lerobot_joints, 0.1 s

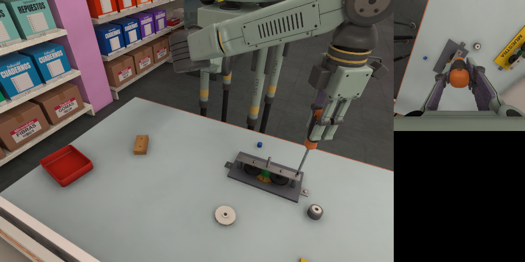R joints -11 112 -70 79 -71 112 -31, 529 429 214, 0 0 -100, 77 63 0, 30. Torso joints 598. Base. Camera 1002 440 520, -64 -45 -63, -57 82 0
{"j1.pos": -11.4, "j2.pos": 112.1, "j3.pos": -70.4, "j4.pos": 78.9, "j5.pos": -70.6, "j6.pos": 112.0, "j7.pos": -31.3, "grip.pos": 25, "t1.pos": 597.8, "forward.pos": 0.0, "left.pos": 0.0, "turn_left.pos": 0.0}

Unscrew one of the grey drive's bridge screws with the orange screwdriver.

{"j1.pos": -11.3, "j2.pos": 111.8, "j3.pos": -70.0, "j4.pos": 79.1, "j5.pos": -70.8, "j6.pos": 112.2, "j7.pos": -61.7, "grip.pos": 0, "t1.pos": 596.5, "forward.pos": -0.1, "left.pos": 0.0, "turn_left.pos": 0.0}
